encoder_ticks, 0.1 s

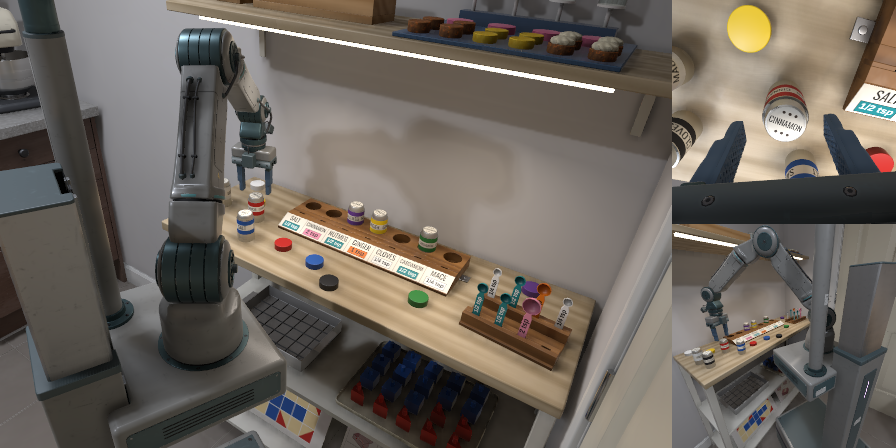R joints -61 32 -8 96 5 52 9, 369 433 941, 1 0 -100, 67 -75 1, 66. Torso joints 495. Base. Camera -134 -684 1544, 50 71 -50, 84 -55 6
1357,2411,1954,3143,2104,2639,2149,66,495,0,0,2048

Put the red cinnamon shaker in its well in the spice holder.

1363,2434,1959,3160,2108,2600,2145,66,495,0,0,2048
